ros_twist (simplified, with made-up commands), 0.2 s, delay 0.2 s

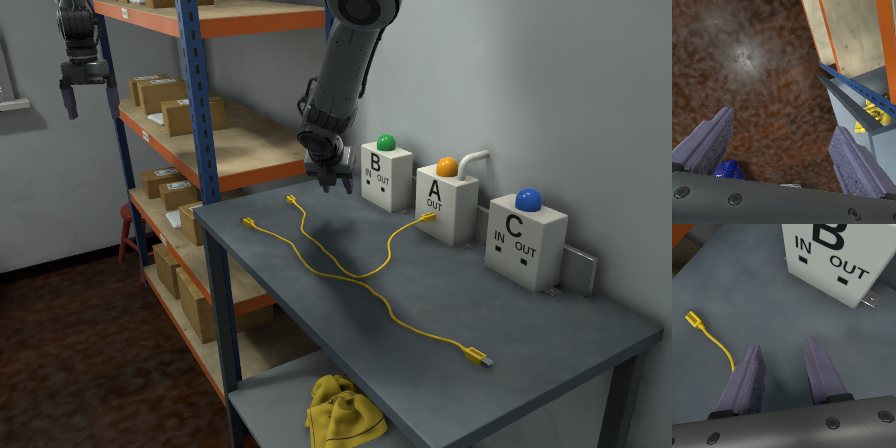R 505 -146 890, 56 31 -77, 48 -88 0, 40. L 268 431 1012, 0 0 -100, 65 -76 0, 94. Base. Camera -359 -939 1337, 67 62 -42, 67 -74 -3

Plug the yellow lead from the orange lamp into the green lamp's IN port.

right_twist: {linear: {x: 0.005, y: 0.215, z: -0.029}, angular: {x: 0.00, y: -0.01, z: 0.99}}
right_gripper: {position: 0.040}
left_twist: {linear: {x: 0.000, y: 0.000, z: 0.000}, angular: {x: 0.00, y: 0.00, z: 0.00}}
left_gripper: {position: 0.094}
cmd_vel: {linear: {x: 0.000, y: 0.000}, angular: {z: 0.00}}
